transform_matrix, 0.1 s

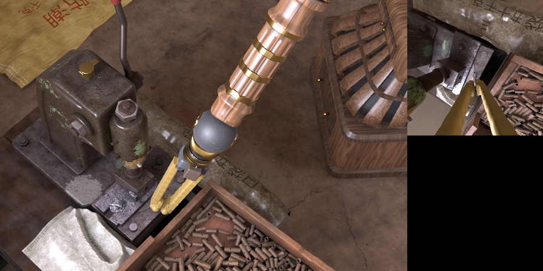R 881 593 651, 38 11 -92, -91 22 -35, 3. Camera 878 1294 2217, -6 -49 -87, -100 7 3
matrix: -0.161 -0.912 0.378 0.881 -0.971 0.216 0.107 0.593 -0.179 -0.350 -0.919 0.651; gripper: 0.003

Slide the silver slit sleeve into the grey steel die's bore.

matrix: -0.180 -0.910 0.374 0.882 -0.968 0.230 0.095 0.593 -0.172 -0.345 -0.923 0.651; gripper: 0.006
